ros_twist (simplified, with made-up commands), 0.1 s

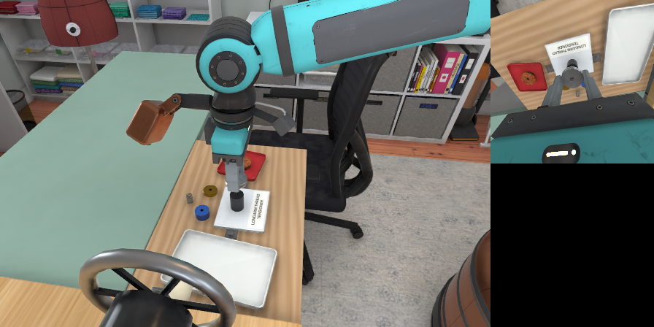R 824 408 841, 0 0 -100, -35 94 0, 38. Camera 587 770 1242, 39 -65 -65, -87 -50 -2

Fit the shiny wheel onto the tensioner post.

twist: {linear: {x: 0.000, y: 0.000, z: 0.000}, angular: {x: 0.00, y: 0.00, z: 0.00}}
gripper: {position: 0.029}
